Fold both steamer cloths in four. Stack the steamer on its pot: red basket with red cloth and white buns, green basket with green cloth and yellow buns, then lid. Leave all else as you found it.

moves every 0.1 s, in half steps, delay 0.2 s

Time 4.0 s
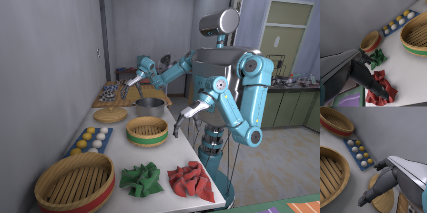C522 R460577479500600500410500456096t515488623i521606624m504606625e499568549 L532584393500600500590500544096t515512623i521394624m504394625e600591400

hold
B500503500
B498513500
B497525500
B496537500
B494548500
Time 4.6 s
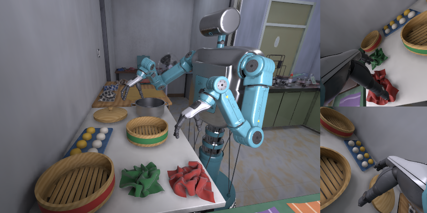C522 R461577477500600500410500456096t515488623i521606624m504606625e500568547 L534584390500600500590500544096t515512623i521394624m504394625e601591398

B493556499
B493560499
B493563499
B492563500
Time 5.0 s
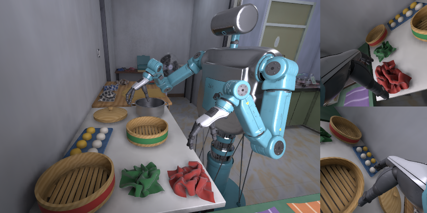C522 R474577458500600500410500456096t515488623i521606624m504606625e511568531 L546584372500600500590500544096t515512623i521394624m504394625e612591382

B492560500
B493555500
B495547499
B496537499
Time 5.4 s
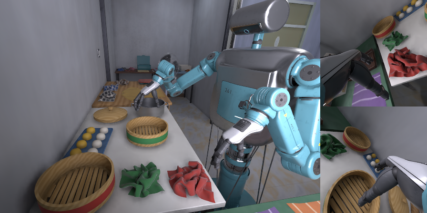C522 R489576435500600500410500456096t515488623i521606624m504606625e526568508 L561584349500600500590500544096t515512623i521394624m504394625e627591359

B497526500
B498514500
hold
hold
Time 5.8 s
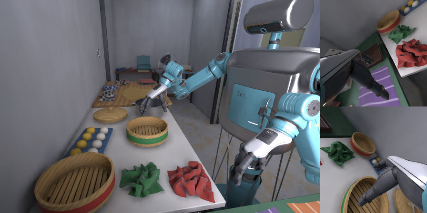C522 R497577423500600500410500456096t515488623i521606624m504606625e535568494 L569584336500600500590500544096t515512623i521394624m504394625e636591344

hold
hold
hold
hold
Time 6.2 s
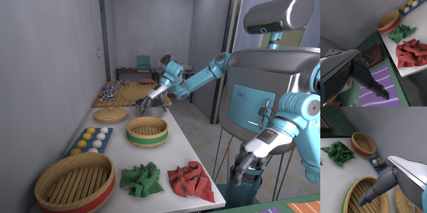C522 R496577423500600500410500456096t515488623i521606624m504606625e536568493 L568584337500600500590500544096t515512623i521394624m504394625e636591344

hold
R512502492500494500500t500505501i500495501m500494500 L491502500500506500500t500495501i500505501m500506500
R526506485500488500500t500511501i500489501m500489500 L480506500500514500500t500489501i500511501m500511500
R535510480500484500500t500511501i500488501m500488500 L474508500500518500500t500489501i500512501m500512500
R536512478500484500500t500512500i500488500m500488500 L473510501500518500500t500488500i500512500m500512500
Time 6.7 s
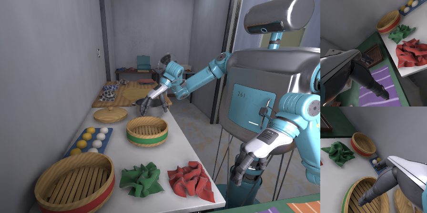C522 R497577423500600500411500455096t515489623i521604625m504605625e536568493 L568584336500600500591500542096t515511623i521396625m504395625e636591343

R538512477500482500500t500512500i500489500m500488500 L473510501500520500500t500488500i500511500m500512500
R539514475500480500500t500512500i500489500m500488500 L472510503500520500500t500488500i500511500m500512500
R542516474500478500500t500513500i500489500m500488500 L471512503500522500500t500487500i500511500m500512500
R544518473501478498500t500511500i500489500m500488500 L470516504502522501500t500489500i500511500m500512500
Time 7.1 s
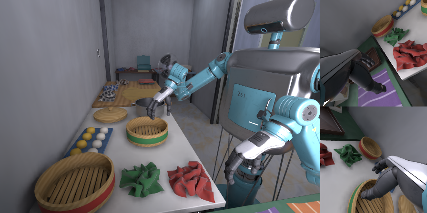C522 R505579418500600500416500445069t515504624i521588626m504589625e537570492 L562586337500600500595500530070t515496624i521412626m504411625e634590342

R545520472501476498500t500510500i500488500m500488500 L470518504501524503500t500490500i500511500m500511500
R546524470500474500500t500509500i500494500m500495500 L472520505499524502500t500492500i500506500m500505500
R548526469498472499500t500502500i500495500m500495500 L473522506500524500500t500498500i500504500m500504500
R548528469498470499500t500503500m500498500 L476522509500524500500t500501500m500501500
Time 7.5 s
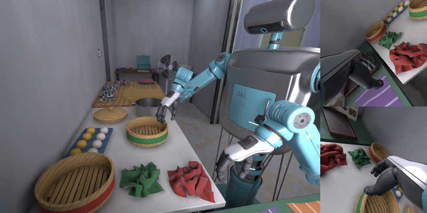C522 R514583413500600500426500432041t515518624i521574626m504574625e539572491 L556589337500600500599500514042t515482624i521425626m504425625e633589340

R547530468500470500500i500496499 L480524511500524500500t500497499i500504499m500503499
R544532469500470500500t500507499i500494499m500497499 L482526512500522500500t500498500i500501500m500501500
R541534470501470498500t500501500i500499500m500499500 L485528513502520501500t500497500i500502500m500501500
R539534471499470497500i500502500 L489528515501518503500t500500501i500498500m500499500
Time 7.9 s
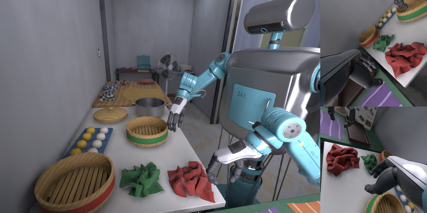C522 R523588406500600500442500419032t515522625i521569625m504570625e542575490 L551594339501600500600499497035t515479624i521430625m504429625e632588339

R535534474498472499500m500501500 L495528517499516502500i500499500
R533536475500472500500t500499500i500502500m500501500 L497528516500516500500
R529536478500474500500 L498528514500514500500
R525536478500476500500 L499530513500512500500t500500499
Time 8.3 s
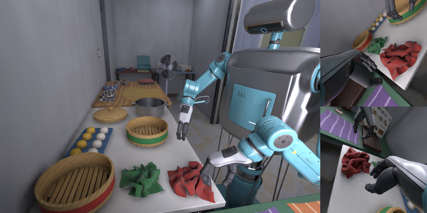C522 R532595400500600500461500408030t515524624i521569625m504569625e544577488 L549600342500600500599500483033t515477625i521430625m504429625e633589339

R524534480498478499500 L501528513500510500500
R521532483498480499500 L501524513500508500500
R517530486500482500500 L503524512500508500500
R515528487500484500500 L503524512500508500500
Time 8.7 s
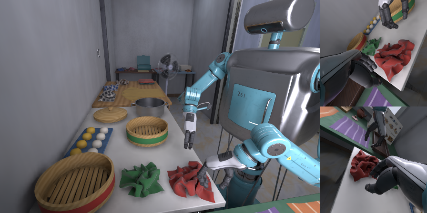C522 R537603395500600500477500403031t515524624i521569625m504570625e545579487 L549606345500600500597500474033t515477624i521429625m504429625e635589340

R515526487500484500500 L504522511500506500500
R512524488500486500500 L504518511500504500500
R508516492500490500500 L504512506
hold
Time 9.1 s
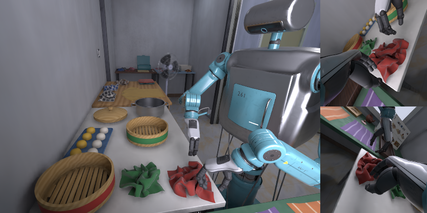C522 R540609393500600500490500401031t515524624i521569625m504570625e546580486 L549610348500600500595500469033t515477624i521429625m504429625e637590341

hold
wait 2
R500502500 L500502500
R500506500 L500506500502502501500
R500512500498500499500 L500512500502504501500
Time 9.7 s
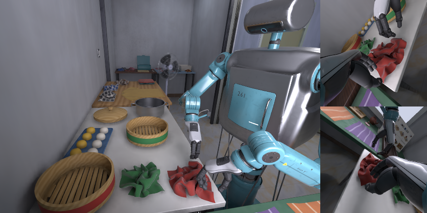C522 R541611392500600500494500400031t515524624i521569625m504570625e546580485 L550612348500600500595500468033t515477624i521429625m504429625e638590341

R501518498 L500516500501506503500
R499526497497500501500 L499522502499508502500
R499532497497500501500 L499528502499510502500
R501534498497500501500 L500532500501512503500
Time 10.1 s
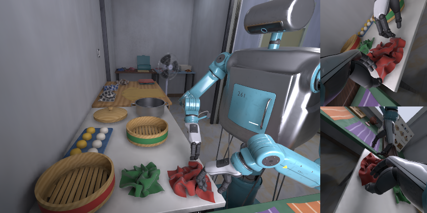C522 R541613391501600500494500400031t515524624i521569625m504570625e547580486 L550614348499600501594501466033t515478624i521429625m504429625e638590341

R501534498 L500530500501512503500
R501528498497500501500 L499526502501508503500e504502506
R500522500 L499520502501506503500e503504508
R500516500498500499500 L499514502501504503500
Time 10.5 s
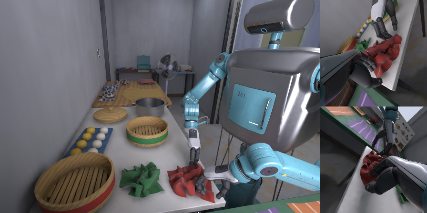C522 R541620391500600498494498400031t515524624i521569625m504570625e550582486 L550620349498600501591502459033t515478624i521429625m504429625e640590341

R501510498 L500508500500504500500
hold
hold
Lt500499501
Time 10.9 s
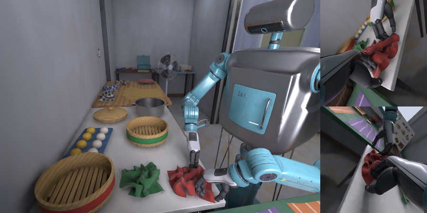C522 R541623391500600496494496400031t515523624i521569625m504570625e551583487 L549623349497600501590504456034t515478624i521429625m504429625e640591342

Rt501502500 Lt499499501
hold
R499506502t501506500i500496500m500495500 Lt500496500i500505500m500504500
R500504500 L501504498t500494500
R498502499i500496500m500495500 Li500505500m500504501
Rt500506500i500496500m500495500 Lt500494500i500505500m500504501
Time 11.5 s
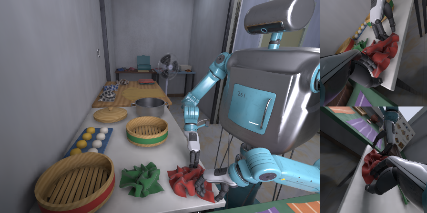C522 R541623391500600497494497400030t515523624i521569625m504569625e551583487 L549623349497600501589503455032t515477625i521430625m504429625e640591341

Rt500505500i500496500m500495500 Lt499494499i500505500m500505500
Rt500505500i500496500m500495500 Lt499494500i500505500m500506500
Rt500505500i500496500m500495500 Lt499494500i500506500m500506500
Rt500505500i500496500m500495500 Lt500495500i500506500m500505500
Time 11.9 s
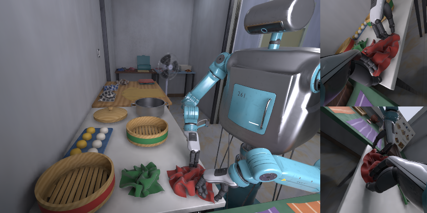C522 R541623390500600497494497400018t515529625i521563625m504562625e551583487 L550622349497600501589503455022t516473625i521437626m504435626e640591341

Rt500505500i500495500m500495500 Lt500493500i500506500m500506500
Rt500506500i500495500m500495500 Lt500492499i500506499m500506499
Rt500506500i500495500m500495500 Lt500492499i500506499m500506499
Rt500506500i500495500m500495500 Lt500492499i500505500m500506500
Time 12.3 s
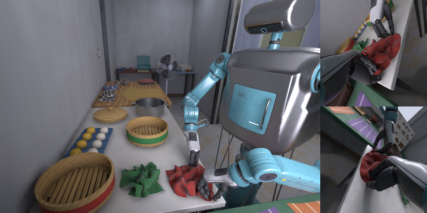C522 R541622390500600497494497400008t515534625i521559625m504556625e551583487 L550622349497600501589503455010t515468625i521444626m504442626e640591341

Rt500507499i500495500m500495500 Li500504500
Rt500508500i500494500m500495500 Lt500493500i500505499m500505500
Ri500493498 Li500503499m500502499
Rt500509497m500497498 Lt501485495i499510496m500505497
